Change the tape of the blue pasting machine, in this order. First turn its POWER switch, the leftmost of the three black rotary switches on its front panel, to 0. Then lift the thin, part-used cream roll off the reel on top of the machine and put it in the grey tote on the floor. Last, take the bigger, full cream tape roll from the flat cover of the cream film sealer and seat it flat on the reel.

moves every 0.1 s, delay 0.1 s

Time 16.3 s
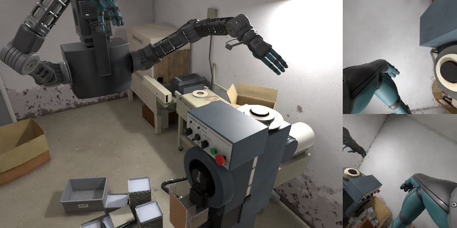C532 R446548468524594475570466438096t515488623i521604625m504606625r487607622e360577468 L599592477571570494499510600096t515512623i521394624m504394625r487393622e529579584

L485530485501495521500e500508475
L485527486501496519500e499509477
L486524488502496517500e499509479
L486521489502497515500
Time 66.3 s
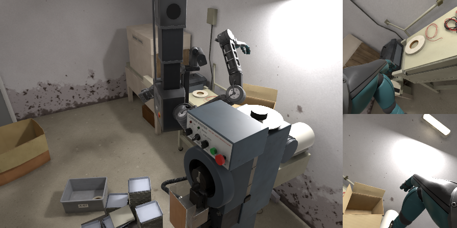C532 R616633643530594517578466552096t515488623i521604625m504606625r487607622e590661560 L516776822481597512448500414096t515532611i521374611m504374612r487373608e444751734

B560516484
B556516485
B553515487
B549514488
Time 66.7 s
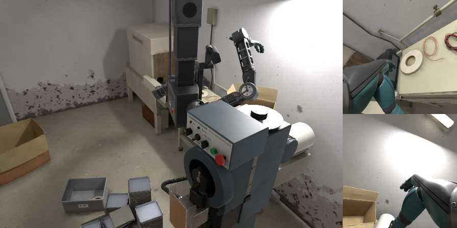C532 R639633650531594515580466548096t515488623i521604625m504606625r487607622e611661568 L548776834481597513444500417096t515532611i521374611m504374612r487373608e473751750

B544514489
B539513489
B535511491
B530510492
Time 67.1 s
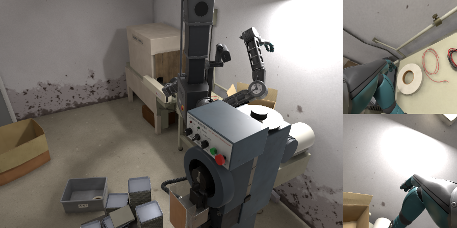C532 R657633656531594514582466546096t515488623i521604625m504606625r487607622e627661575 L572776842482597513442500419096t515532611i521374611m504374612r487373608e495751761

B525509493
B520507495
B515505496
B510504497
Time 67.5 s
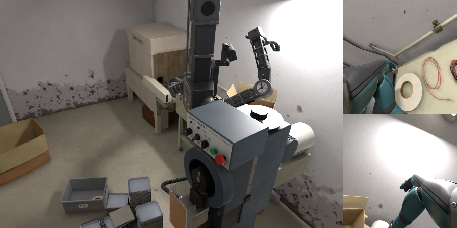C532 R666633659532594514583466544096t515488623i521604625m504606625r487607622e636661579 L585776846482597513440500420096t515532611i521374611m504374612r487373608e508751767

hold
hold
hold
hold
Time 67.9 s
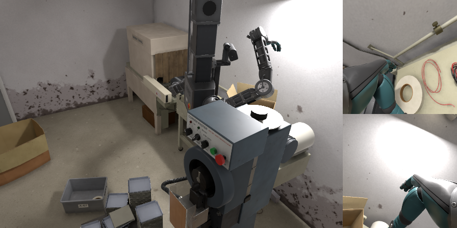C532 R668633659532594513583466544096t515488623i521604625m504606625r487607622e638661579 L587776847482597513440500420096t515532611i521374611m504374612r487373608e511751768

hold
hold
hold
hold
Li500501501
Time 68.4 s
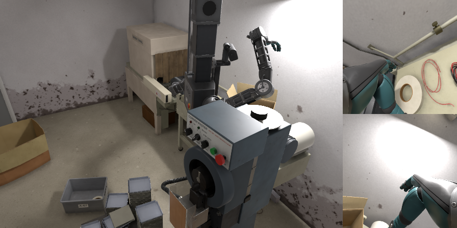C532 R668633659532594513583466544096t515488623i521604625m504606625r487607622e637661579 L587776847482597514440500420096t515532611i521374611m504374612r487373608e510751768

Lt500497503i500504504m500501502r500504502
Lt502492507i501511509m501507506r500527508
Lt501486510i502513510m502513510r501571493
Lt499484509i502513508m502514509r502578465
Lt499488506i501511506m501513508r502553455
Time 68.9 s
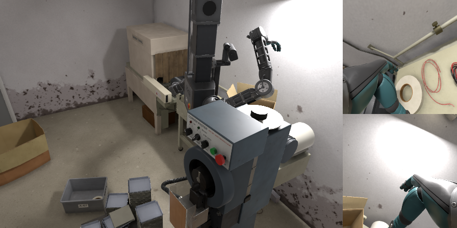C532 R668633659532594513583466544096t515488623i521604625m504606625r487607622e637661579 L587776847482597514440500420096t516525617i522383619m505381618r487407616e511751768

Lm501508504
hold
Lr501501493
Lr501500495
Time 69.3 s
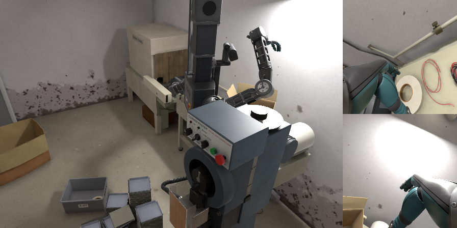C532 R668633659532594513583466544096t515488623i521604625m504606625r487607622e637661579 L587776847482597514440500420096t515512623i523396625m507393625r489460571e511751768

hold
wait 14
L500501501t500498501i500501500m500501500
L501503507t500483502i500512501m500512500
L502507515
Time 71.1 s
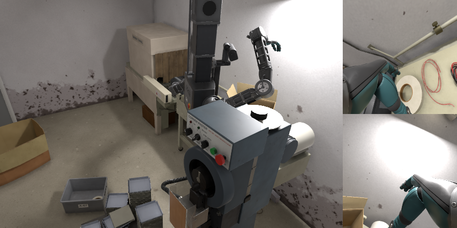C532 R668633659532594513583466544096t515488623i521604625m504606625r487607622e637661579 L587777847482597513440500420096t515512623i523397625m507394625r490460566e511751768

L504512527m500512500
L506517538t500499499i501500499m500505500
L507521544t500500499i501502499m500505500
L508523545
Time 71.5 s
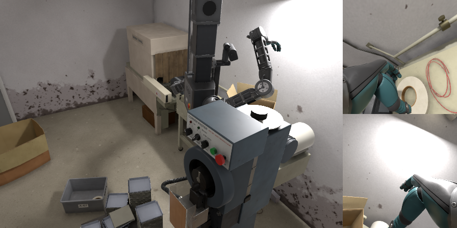C532 R668633659532594513583466544096t515488623i521604625m504606625r487607622e637661579 L589782858482597513440500420073t515496625i523408626m507408625r490460566e516750773

L507523541t500495500i499500500m500502500r500500499e524490520
L506521534501499500500t499499500i500501500e521490517
L505517523
L503512513
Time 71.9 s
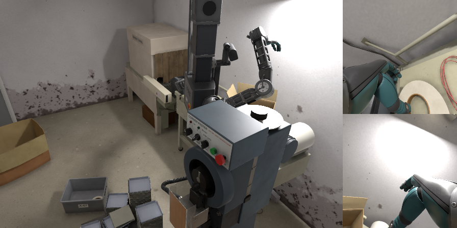C532 R668633659532594513583466544096t515488623i521604625m504606625r487607622e638661579 L592791875481597513440499420069t515494624i523409625m507410625r490460566e526746782

L501506506t500501500
hold
hold
hold
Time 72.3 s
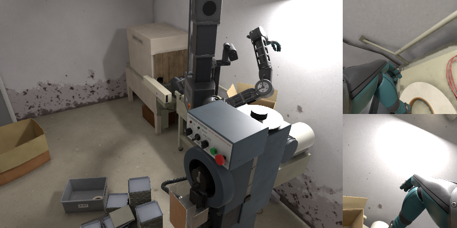C532 R668633659532594513583466544096t515488623i521604625m504606625r487607622e637661579 L592794879482597514441500420070t515495624i524411625m507410625r490460566e529745783

hold
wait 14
L500506503
L500514506
L499523510r500500501
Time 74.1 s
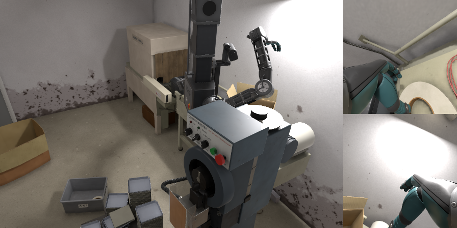C532 R668633659532594513583466544096t515488623i521604625m504606625r487607622e637661579 L592796879481597513441500419070t515495624i524411625m507410625r490460566e529745783

L498529512
L499529510
L500525507
L500519503
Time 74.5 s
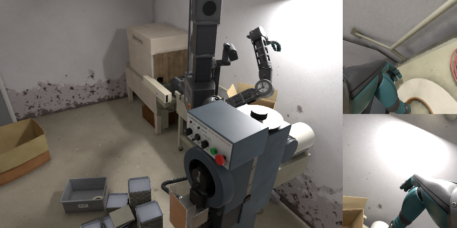C532 R668633659532594513583466544096t515488623i521604625m504606625r487607622e638661579 L592807884481597513441500420070t515495624i524411625m507410625r490460566e535746785

L500513501
L500507500
hold
hold
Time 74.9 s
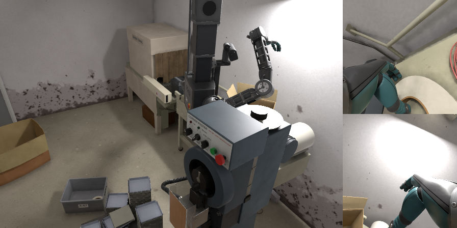C532 R668633659532594513583466544096t515488623i521604625m504606625r487607622e637661579 L592812884481597514441500420070t515495624i524411625m507410625r490460566e538748784

Lt500493500i500507500m500506500
Lt500487500i500513500m500512500
Li500513500m500512500
Lt500489500i500512500m500512500
Lt500503500i500511500m500512500
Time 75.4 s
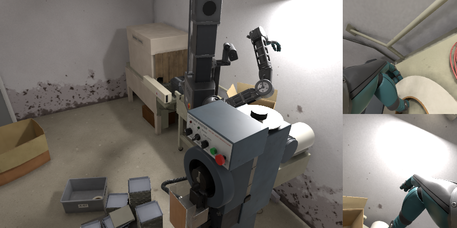C532 R668633659532594513583466544096t515488623i521604625m504606625r487607622e638661579 L592812884481597514441500420050t515486624i524422625m506421625r490460566e537748784

Lt500496499i499502499m500502499r500500499
Lt502481496i499506498m499505497r500500497
Lt503465492i498509498m499508496
L500499500t503466491i499513497m499512496r500500497
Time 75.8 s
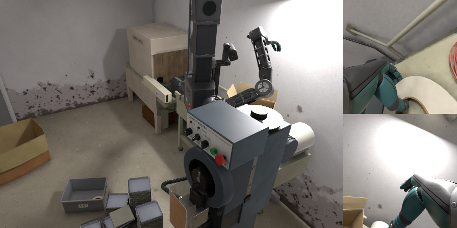C532 R668633659532594513583466544096t515488623i521604625m504606625r487607622e638661579 L592812884481597514441500420043t515484624i524427625m506426625r490460565e537748784

Lt503466490i498518496m500517495r500500497
Li498520495r500500497
Lr500500497
Lr500500497
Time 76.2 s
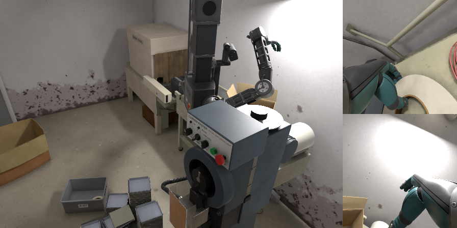C532 R668633659532594513583466544096t515488623i521604625m504606625r487607622e637661579 L592812884482597514441500420041t515481624i524426625m506425625r490460561e537748784

hold
Lr500499498
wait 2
Lr499499498
hold
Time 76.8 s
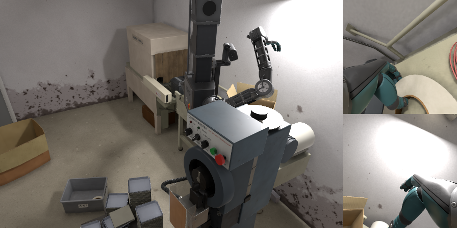C532 R668633659532594513583466544096t515488623i521604625m504606625r487607622e638661579 L592812884481597514441500420041t515481624i524426625m506425625r490459558e537748784

hold
L500495500r500499499
L500490500
L500479501
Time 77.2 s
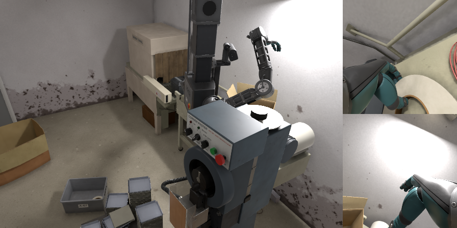C532 R668633659532594513583466544096t515488623i521604625m504606625r487607622e638661579 L592812884482597514441500420041t515481624i524426625m506425625r489458556e537748784

L500467501
L501455499
L502450496500501500500
L506450489500503500500
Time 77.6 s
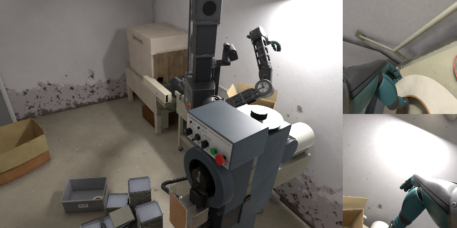C532 R668633659532594513583466544096t515488623i521604625m504606625r487607622e638661579 L592799884482597514441501420041t516482624i524426625m506426625r490457555e533745785

L509452483500504500500e487491500
L513453477501505500500
L515454474501505500500
L516456472501505500500
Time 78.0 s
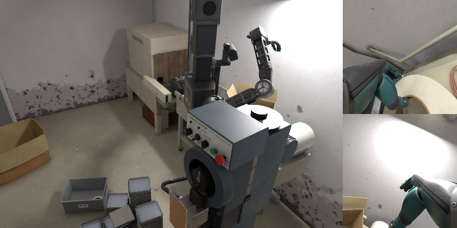C532 R668633659532594513583466544096t515488623i521604625m504606625r487607622e638661579 L596778877483597517436503423041t516482624i524426625m506426625r490457555e527742785

L516456472501506500500
L516455472501506500500
L516455472501506500500e499492504
L516455472501506500500t501466490i498518496e501490506
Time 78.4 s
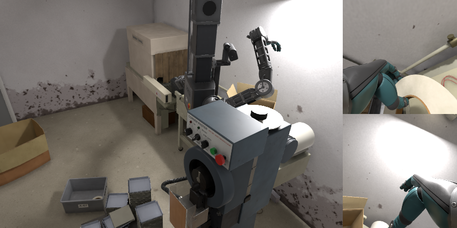C532 R668633659532594513583466544096t515488623i521604625m504606625r487607622e638661579 L602759865486597521430505429041t516482624i524426625m506426625r490457555e525741784

L516455473501506500500e504490507
L517455473501506499500e508489508
L518455474501506499500e510488509
L518455476501505499500e511484511
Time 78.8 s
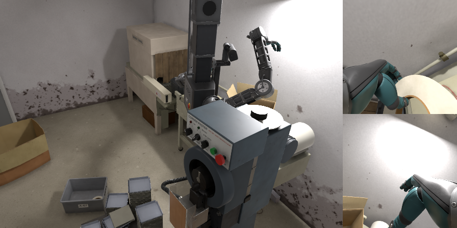C532 R668633659532594513583466544096t515488623i521604625m504606625r487607622e637661579 L609740854489596525424508435041t515482624i524426625m506426625r490457555e527738787

L518454477501505500500
L519453478501506500500
L520453479501506499500
L519454479501505499500
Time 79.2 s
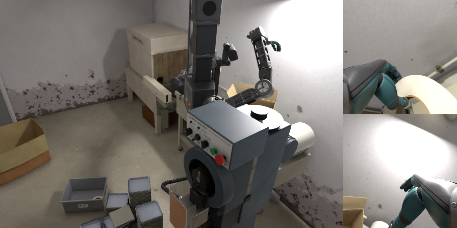C532 R668633659532594513583466544096t515488623i521604625m504606625r487607622e637661579 L617721843493596528419511442041t515482624i523426625m506426625r490457555e532730791

L518454477501505500500
L516455474501506500500
L515457471501506499500
L514458469501505499500
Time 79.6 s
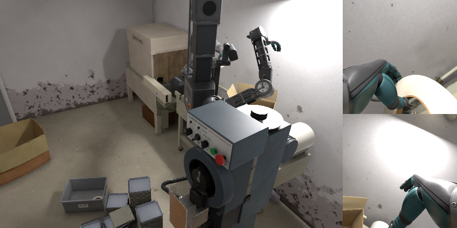C532 R668633659532594513583466544096t515488623i521604625m504606625r487607622e637661579 L625702833496595530415513449041t515482624i523426625m506426625r490457555e540719796

L514459467501505499500
L513459467501505499500t500466489i499518496
L513459467501506499500
L513459467501506499500
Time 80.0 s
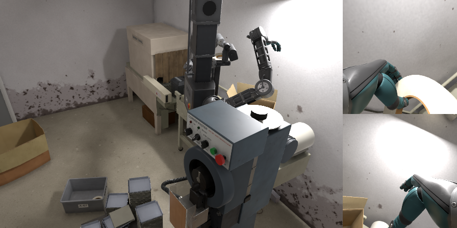C532 R668633659532594513583466544096t515488623i521604625m504606625r487607622e637661579 L631684819501595532412516456041t515482624i524427625m506426625r490457555e546706798

L513459467501505499500
L513459466501505499500
L513460466501506499500e517465494
L513462468501505499500t503465489i497517496m499516495
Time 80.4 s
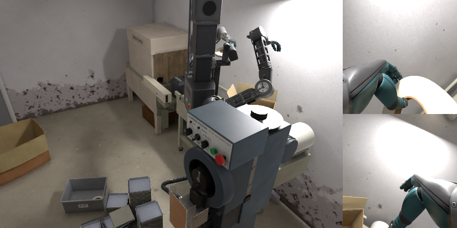C532 R668633659532594513583466544096t515488623i521604625m504606625r487607622e637661579 L637667805506594534409519464041t513482624i525427625m507426625r490457555e552691797

L512466471501505499500
L508473478501504499500
L505482486
L503491493500501500500
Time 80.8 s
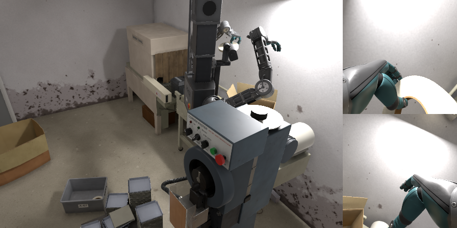C532 R668633659532594513583466544096t515488623i521604625m504606625r487607622e637661579 L642652792510593535407521471041t513482624i524427625m506426625r490457555e558679793

hold
Lt504465489
hold
hold
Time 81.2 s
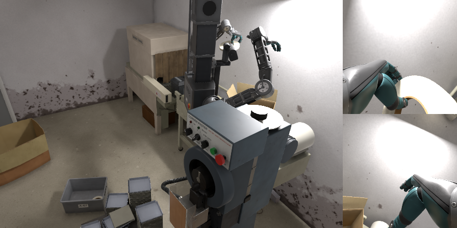C532 R668633659532594513583466544096t515488623i521604625m504606625r487607622e637661579 L643650791511593535407521472041t514482624i524427625m506426625r490457555e559677793

hold
L500499500500500501500
hold
R500497500 L500496500
R500492500e500492500 L500491500e501492500
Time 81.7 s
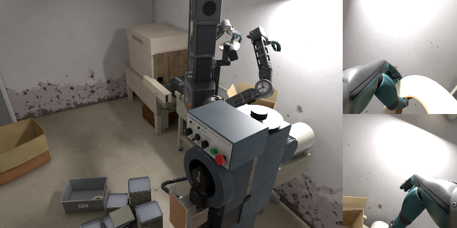C532 R668633659532594513583466544096t515488623i521604625m504606625r487607622e637661579 L643650791510593535406521472041t515482624i524427625m506426625r490457555e559676793

R500486500e501485499 L500485500e501485501
R500480500e501479499 L500479500e500479501
R500476500e499476501 L500475501e501476499
R500473500e498475502 L500472500e502474498
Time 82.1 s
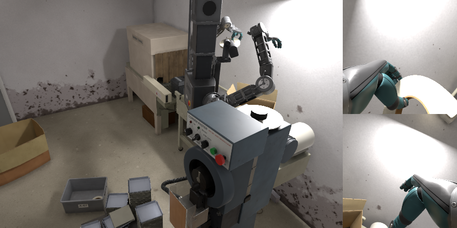C532 R668625659532594513583466544096t515488623i521604625m504606625r487607622e638656579 L643643791510593535406521472041t515482624i524427625m506426625r490457555e559671793

R500474500e498476502 L500473500e501475498
R500478500e500479501 L500478500e500478499
R500480501e500480500 L500480500e500479500
R500480501e500479500 L500479500e500479500
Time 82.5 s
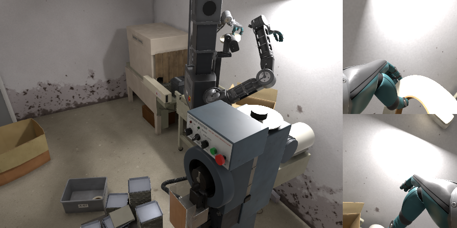C532 R668616659532594513583466544096t515488623i521604625m504606625r487607622e637646580 L643634791510593535406521472041t515482624i524427625m506426625r490457555e560661792

R500479500e500479500 L500477500e501478500
R500479500e500479500 L500478500e501478500
R500479500e500479500 L500479500e500478500
R500479500e500479500 L500479500e500478500
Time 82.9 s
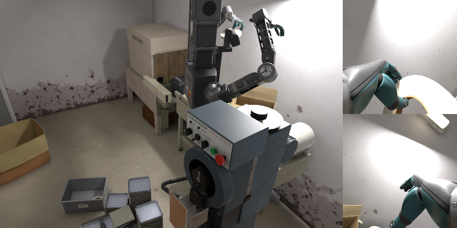C532 R668606659532594513583466544096t515488623i521604625m504606625r487607622e637636580 L643624791510593535406521472041t515482624i524427625m506426625r490457555e560652792

R500479500e500479500 L500478500e500478500
R500479500e500479500 L500478499e500478500
R500480500e500479500 L500479499e500478500
R500480500e500479500 L500479500e500479500
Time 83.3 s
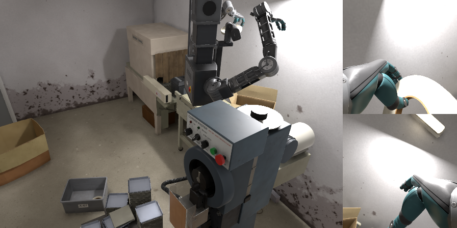C532 R668597659532594513583466544096t515488623i521604625m504606625r487607622e637627580 L642615791510593535406521472041t515482624i524427625m506426625r490457555e560643792

R500482500e501481499 L500481500e500480500
R500486500e502484498 L500486500e499484502
R500493500e502491498 L500492500t502465489m500515496
hold
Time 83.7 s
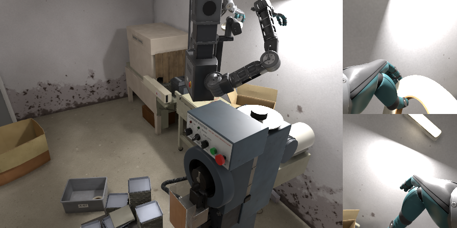C532 R668590659532594513583466544096t515488623i521604625m504606625r487607622e637619580 L643608791510593535406521472041t515482624i524427625m506426625r490457555e559635793

hold
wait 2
L500499500
hold
B499500498
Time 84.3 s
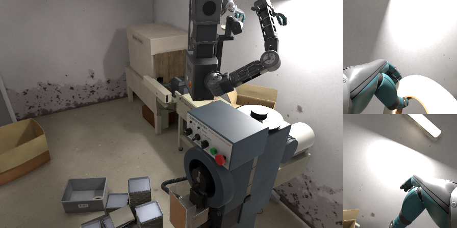C532 R668590659532594513583466544096t515488623i521604625m504606625r487607622e638619579 L643608791510593535406521472041t515482624i524427625m506426625r490457555e559634793

B498499494
B497498488
B495498482
B494498475
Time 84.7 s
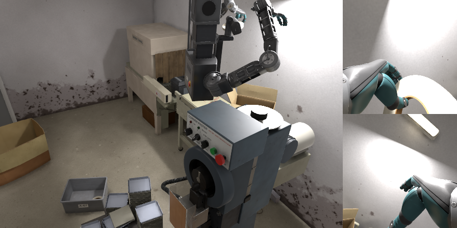C532 R667590655532594513584466542096t515488623i521604625m504606625r487607622e636619577 L645608788511593535406521474041t515482624i524427625m506426625r490457555e561634792

B492497469
B490496464
B488494458
B486493453
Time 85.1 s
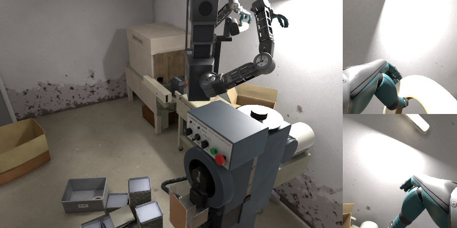C532 R663590643533594510588466534096t515488623i521604625m504606625r487607622e625619569 L654608777514593534404521483041t514482624i524427625m506426625r490457555e570634789

B485492447
B483490443
B482489438
R500500500 B480486434
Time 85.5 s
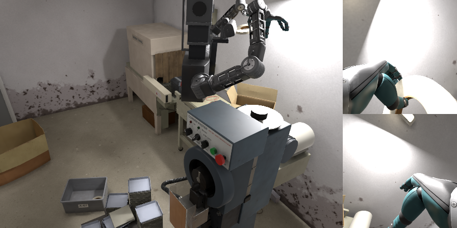C532 R653590621534594504592466519096t515488623i521604625m504606625r487607622e605619555 L666608754520593531402521499041t514482624i524427625m506426625r490457555e584634781

B479484430
B478481427
B478479423
B478476420
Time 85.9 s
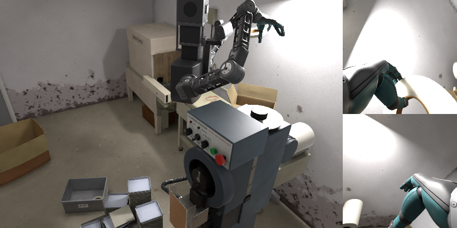C532 R635590592534594497594466499096t515488623i521604625m504606625r487607622e575619538 L675608720526593526404521519041t514482624i524427625m506426625r490457555e601634764

B478474418
B479471417
B480469415
B482467414
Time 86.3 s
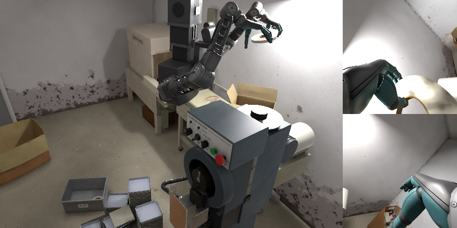C532 R606590561532594489591466476096t515488623i521604625m504606625r487607622e536619525 L677608676531593519412521542041t514482624i524427625m506426625r490457555e615634738

B484466413
B486465413
B488464413
B491463415
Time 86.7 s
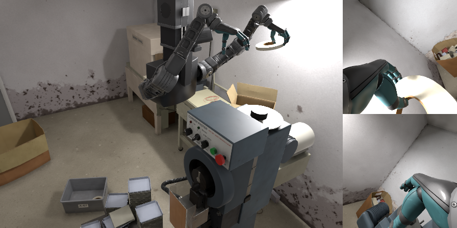C532 R570590534528594481582466454096t515488623i521604625m504606625r487607622e492619517 L667608626535593511426521564041t514482624i524427625m506426625r490457555e624634702

B493464416
B496465417
B498466419
B500468422
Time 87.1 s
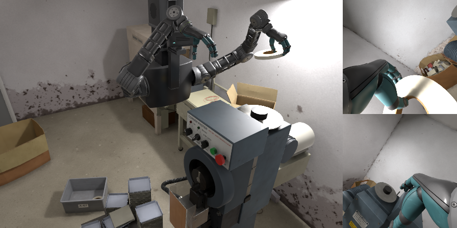C532 R530590513523594474568466435096t515488623i521604625m504606625r487607622e450619516 L648608578537593502444521580041t514482624i524427625m506426625r490457555e624634663

L500500501500500501500 B502470425
B504472428
L500499500 B505474432
B505477436
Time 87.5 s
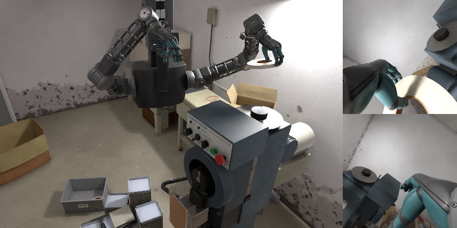C532 R494590500516594470552466422096t515488623i521604625m504606625r487607622e416619522 L623608538535593493463521590041t514482624i524427625m506426625r490457555e618634626

B505480440
B506483444
B507485450
B506487455
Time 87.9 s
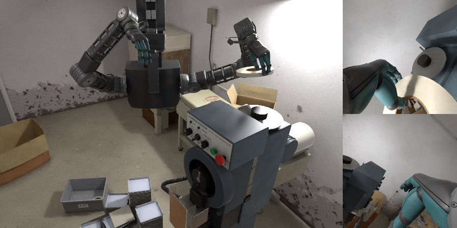C532 R467590495511594467537466414096t515488623i521604625m504606625r487607622e392619531 L600608510534593487479521596041t514482624i524427625m506426625r490457555e610634596

B505488461
B505491466
B504493472
B503494478
